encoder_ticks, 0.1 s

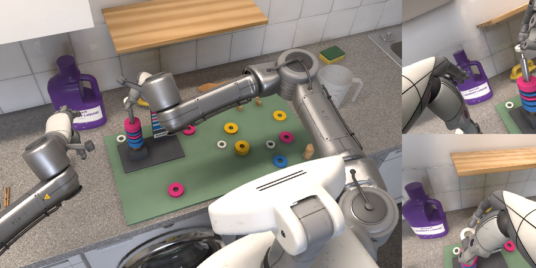R joints 91 34 -77 109 45 -86 143, 690 82 285, 31 48 -82, 83 -55 -1, 13, tips 16 30 123, 18 70 124, 7 49 68, -11 46 60. L joints 51 77 -53 129 34 -52 82, 652 238 245, 31 -28 -91, -94 5 -34, 104, tips 9 10 133, 25 -112 135, 6 -113 135, -11 -113 131. Torso joints 790. Camera -78 221 1054, 57 -28 -77, -41 -91 3
3084,2435,1166,3292,2564,1069,3677,13,16,30,123,18,70,124,7,49,68,-11,46,60,2631,2920,1444,3519,2431,1456,2979,104,9,10,133,25,-112,135,6,-113,135,-11,-113,131,790

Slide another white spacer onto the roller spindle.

3082,2426,1163,3278,2556,1066,3682,0,16,38,120,19,62,121,7,49,68,-11,46,61,2632,2920,1445,3521,2431,1455,2980,104,9,10,133,25,-112,135,6,-113,135,-11,-113,131,791
